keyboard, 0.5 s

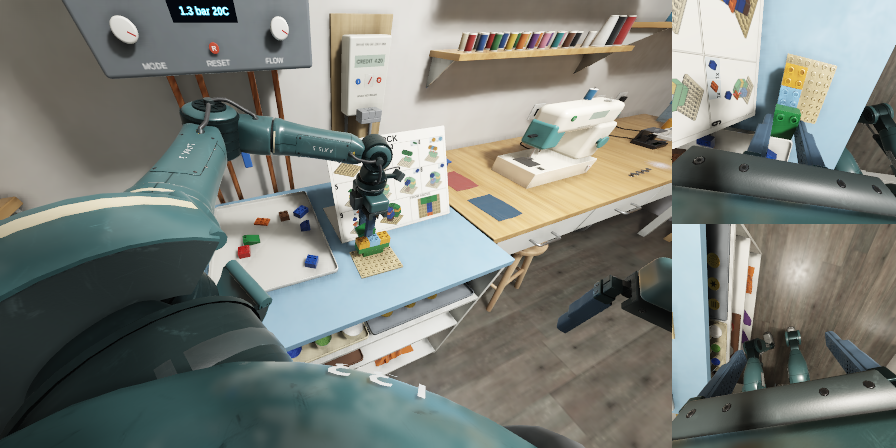R 347 291 91, 0 100 0, 73 0 -68, 110. L 79 409 442, 0 100 0, 30 0 -95, 30. Base. Head 43 42. Camera 1299, 0 67 74, 100 0 0

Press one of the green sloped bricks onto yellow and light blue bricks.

L> d3 f15 s2 x30
